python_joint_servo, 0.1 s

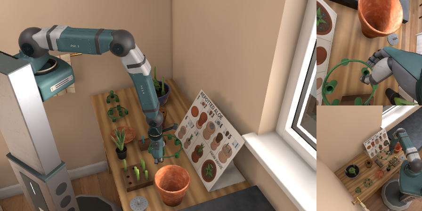R joints 65 82 87 11 96, 289 -411 103, 57 19 -80, -75 -27 -60, 40, tips 15 18 124, 21 74 125, 4 74 125. Torso joints 923. Base. Camera -568 -1023 1164, 65 47 -60, 57 -82 -3
arm.servo_j([1.129, 1.428, 1.515, 0.187, 1.679])
arm.gripper.move(0.040)
arm.move_thumb(0.015, 0.018, 0.124)
arm.move_index(0.021, 0.074, 0.125)
arm.move_middle(0.004, 0.074, 0.125)
torso.move(0.923)
base.move(0.000, 0.000, 0.000)

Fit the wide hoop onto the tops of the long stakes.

arm.servo_j([1.038, 1.320, 1.637, 0.177, 1.770])
arm.gripper.move(0.025)
arm.move_thumb(0.015, 0.026, 0.123)
arm.move_index(0.021, 0.068, 0.124)
arm.move_middle(0.004, 0.071, 0.125)
